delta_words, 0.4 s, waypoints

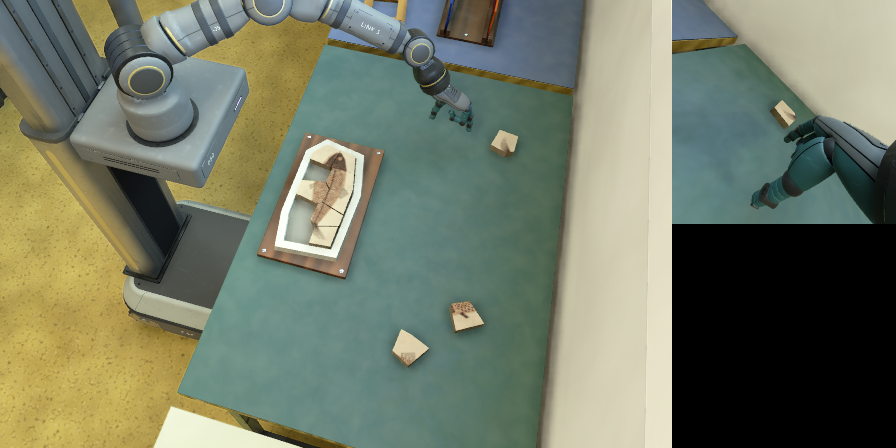R 262 978 817, 0 100 0, 91 0 -42, 51, tips 13 -4 105, 13 83 106, 5 36 62. Base. Camera 1025, 0 87 49, 100 0 0

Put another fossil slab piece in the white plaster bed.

R right 2 down 1 tipaway 0 close 1t500500500m500500500 B598501500
